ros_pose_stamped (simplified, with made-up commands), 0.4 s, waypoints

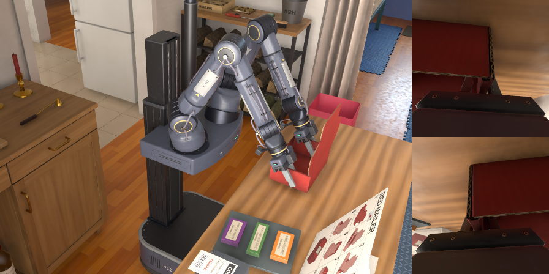R 511 -149 29, 57 -2 -82, 5 100 1, 27. L 522 74 29, 56 -3 -83, 4 100 -1, 29. Base. Camera 783 -1352 990, -39 74 -55, 87 49 3
right_pose: {position: {x: 0.5115, y: -0.1489, z: 0.0291}, orientation: {x: 0.023, y: 0.954, z: -0.004, w: 0.299}}
right_gripper: {position: 0.0267}
left_pose: {position: {x: 0.5216, y: 0.0745, z: 0.0293}, orientation: {x: 0.020, y: 0.956, z: -0.009, w: 0.292}}
left_gripper: {position: 0.0286}
base: {forward: 0.0000, left: 0.0000, turn_left: 0.000}

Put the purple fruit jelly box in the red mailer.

right_pose: {position: {x: 0.5103, y: -0.1478, z: 0.0607}, orientation: {x: 0.021, y: 0.955, z: -0.005, w: 0.297}}
right_gripper: {position: 0.0280}
left_pose: {position: {x: 0.5181, y: 0.0752, z: 0.0646}, orientation: {x: 0.020, y: 0.959, z: -0.006, w: 0.284}}
base: {forward: 0.0001, left: -0.0001, turn_left: 0.000}
